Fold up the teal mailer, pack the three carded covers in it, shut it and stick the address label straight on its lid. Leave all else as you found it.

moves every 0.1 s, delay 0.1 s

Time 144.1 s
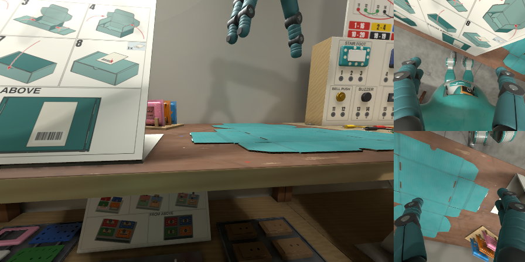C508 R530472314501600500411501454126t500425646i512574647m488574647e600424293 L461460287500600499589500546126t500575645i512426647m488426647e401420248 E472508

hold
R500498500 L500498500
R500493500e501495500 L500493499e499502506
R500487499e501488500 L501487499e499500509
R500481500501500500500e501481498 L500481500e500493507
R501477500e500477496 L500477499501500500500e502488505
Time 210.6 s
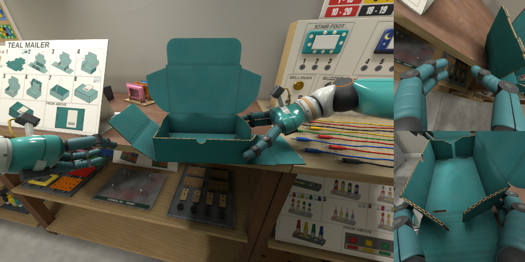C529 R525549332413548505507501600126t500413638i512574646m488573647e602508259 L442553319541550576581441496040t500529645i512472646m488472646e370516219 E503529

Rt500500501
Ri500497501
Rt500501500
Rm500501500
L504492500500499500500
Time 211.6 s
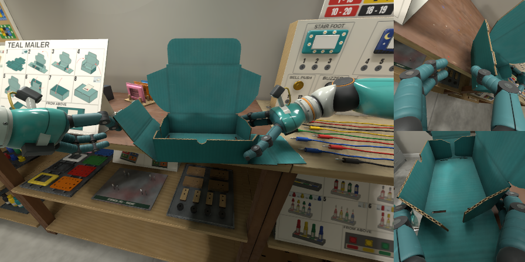C529 R525549332413548506507501600126t500412637i512576646m488574647e602508259 L450540321543549576578437497040t500529645i512472646m488472646e372518224 E503529

L534488523498502492500
L532492526498502495500
L530496526498502497500
L530498526498502500500
L527500523499501503500
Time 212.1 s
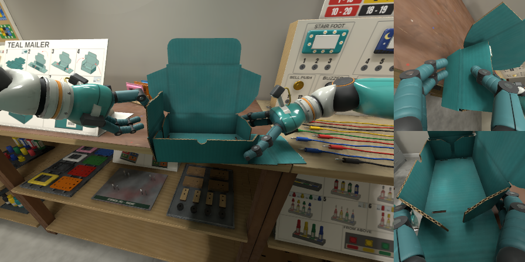C529 R525549332413549506507501600126t500412637i512576645m488574647e602508259 L467535333552546572568427497040t500529645i512472646m488472646e384523240 E503529

L519504519499501507500
L512509514498502509500
L506511509498502511500
L504512505499501512500t500501501
L504513503499501512500e506491514
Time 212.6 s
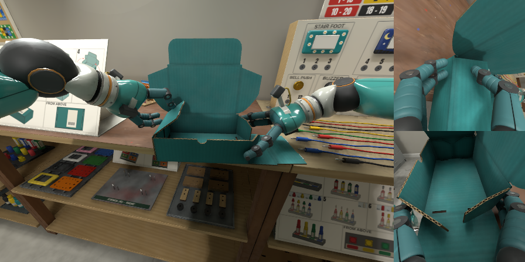C529 R525549332413548506507501600126t500412637i512576645m488574647e602508259 L476537342548554569577436497040t500530645i512472646m488472646e393521253 E503529

L504512502498501512500e505488515
L502510502499500512500e507490513
L503509501500500513500e509495512
L503509501499500514500t500498499
L504510501498500514500
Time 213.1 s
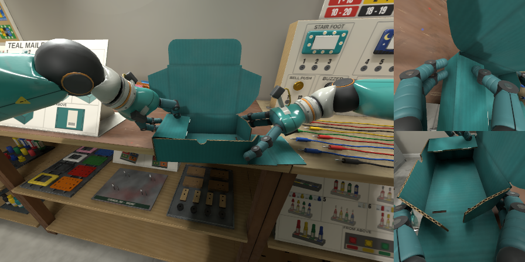C529 R525549332413548506507501600126t500412637i512576645m488574647e602508259 L477543343535564568589455496041t500530646i512472646m488472646e397517260 E503529

L504509501499500513500t500499500
L503509500499500512500
L500507501499500512500
L499504501499501510500
hold
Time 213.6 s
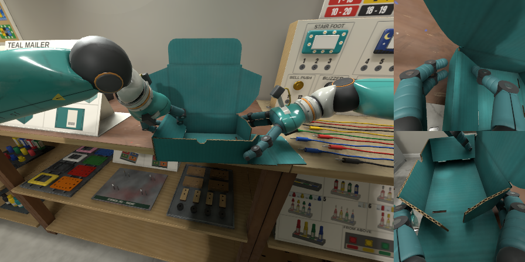C529 R525549332413548506507501600126t500412637i512576645m488574647e602508259 L478547343520571567597476497040t500530646i512472646m488472646e403515267 E503529

hold
L498504501499499503500i500503500m500503500
L497505501499500506500i500504500m500505500
L497505501500500507500i500504500
L497505501500500507500t500499500i500504500m500505500
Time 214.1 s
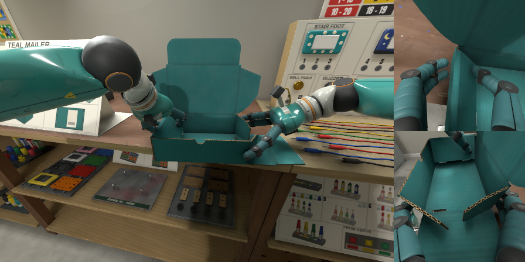C529 R525549332413548506507501600126t500412637i512576646m488574647e602508259 L478548344514573566599485496038t500530646i512474646m488474646e405513269 E503529

L498505501500500507500i500504500m500504500
L498505501500500507500i500504500m500504500
L498505501500500506500i500504500m500504500
L498504501500500505500i500504500m500504500
L498503501500500504500i500504500m500504500
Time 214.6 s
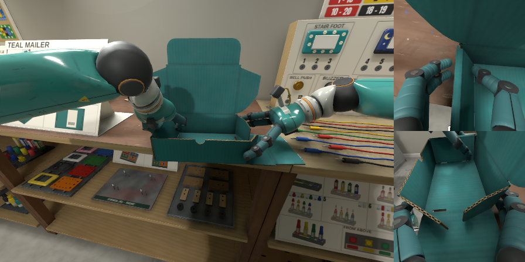C529 R525549332413548506507501600126t500413637i512575646m488574647e602508259 L476550344505574567600497496032t500530646i512480646m488480646e407512271 E503529

L498503501500500503500i500504500m500504500
Li500504500m500504500
L499500500500500499500i500504500m500504500
L499500500500500498500i500504500m500504500
L499500500500500498500i500504500m500505500
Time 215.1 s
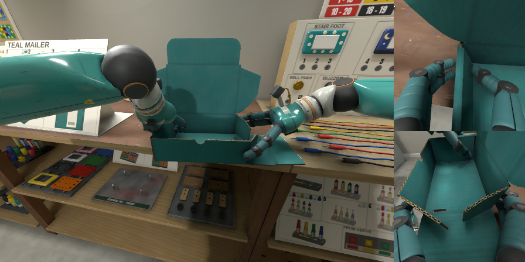C529 R525549332413548506507501600126t500413637i512575646m488574647e602508259 L476551344503574567600500496027t500530646i512486646m488486646e408512271 E503529

L499500500500500498500i500504500m500505500
L499499500500500497500t500499500i500504500m500499500
Li500502500
L500499501500500498500t500490497i500505498m500507497
Lt500481494i500511495m500514494
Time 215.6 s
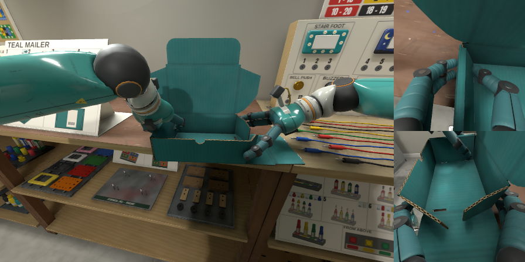C529 R525549332413548506507501600126t500413638i512575646m488574647e602508259 L475551344506574567600496496026t500531646i512489647m488487647e406512270 E503529

Lt500475491i500516492m500519492
hold
Li500515493m500517493
L500500499t500480493i500515493
hold
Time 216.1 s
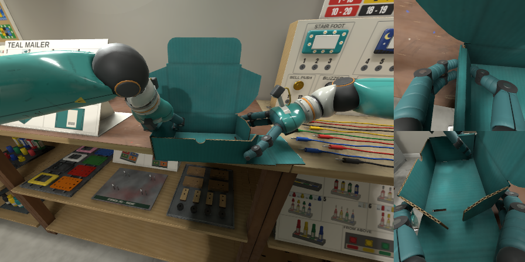C529 R525549332413548506507501600126t500412637i512575646m488574647e602508259 L475550344506574567600495496017t500526644i512492645m488491646e406512270 E503529

hold
L500499500500500497500t500477491i500517492m500519491
L500499500500500494500t500475490i500519491m500521490
L500499500500501494500t500474489
L500499500500501495500t500475490
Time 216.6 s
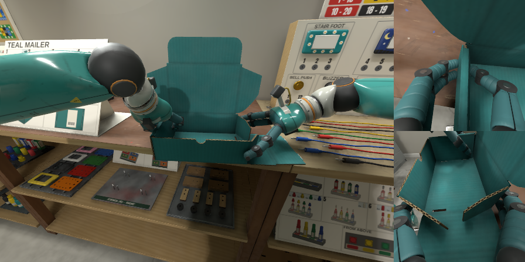C529 R525549332413548505507501600126t500412637i512575646m488574647e602508259 L475550344509574567600491496014t500524644i512494645m488492646e405513269 E503529

L500499500500500496500t500477490i500517491m500521489
Lt500481492i500516492m500520490
hold
hold
hold
L502502499504500511500i500514493m500519490
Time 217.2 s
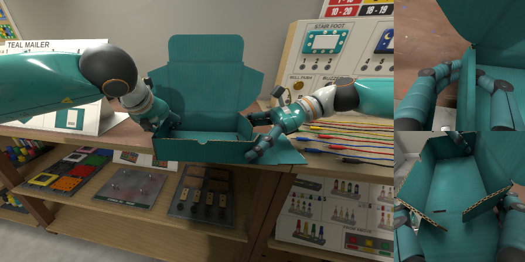C529 R525549332413548505506501600126t500411636i512575646m488574647e602508259 L475550344513573567599486496004t500518643i512499644m488496645e403513268 E503529

L504503498508500522500t500482492i500513493m500518490e519492515
L506503498510501524500t500483493i500513493m500517491e518470526
R499500501 L506503498511502521500t500484494m500515492e517451532
L503504498511503518500t500486494i500516491e521446531
L502506498510503515500t500487495i500518490m500514493e526451526
